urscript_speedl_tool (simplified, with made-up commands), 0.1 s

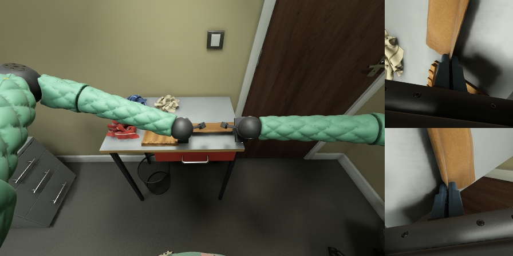R 216 592 544, 0 77 63, -2 -63 77, 3. L -41 590 537, 0 77 64, 0 64 -77, 2. Base. Head 0 46. Camera 1418, 0 72 69, 100 0 0

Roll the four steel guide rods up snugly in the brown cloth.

right: speedl(in_tool([0.002, -0.007, 0.015, 0.00, 0.00, 0.00]), a=5)
right: rq_move(242)
left: speedl(in_tool([-0.002, 0.009, 0.017, 0.00, 0.00, 0.00]), a=5)
left: rq_move(255)
set_base([0.000, 0.000, 0.00])
set_head([0.00, 0.00])
